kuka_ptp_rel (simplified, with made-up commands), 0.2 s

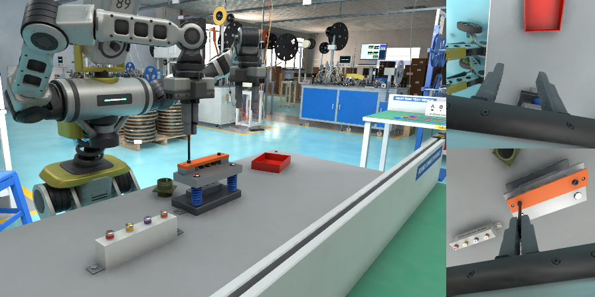R joints 128 9 -114 76 -49 85 65, 460 -20 996, 0 0 -100, 15 99 0, 5. L joints 141 63 -116 105 -63 104 -49, 375 310 1022, 0 0 -100, 100 0 0, 50. Torso joints 284. Base. Camera 1033 -564 1143, -63 74 -24, 75 66 2

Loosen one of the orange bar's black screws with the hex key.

R: PTP_REL {A1 -0.20, A2 0.15, A3 -0.13, A4 0.53, A5 -0.22, A6 -0.48, A7 0.23}
R: GRIP(0.0)
